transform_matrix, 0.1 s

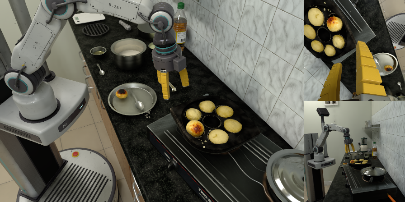R 549 134 249, 16 4 -99, -85 -50 -16, 71. Camera 707 -460 758, -26 68 -68, 93 36 1
matrix: 0.500 -0.851 0.161 0.549 -0.865 -0.500 0.043 0.134 0.044 -0.160 -0.986 0.249; gripper: 0.071

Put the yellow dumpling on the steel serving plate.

matrix: 0.498 -0.844 0.199 0.595 -0.864 -0.501 0.038 0.108 0.068 -0.191 -0.979 0.247; gripper: 0.070
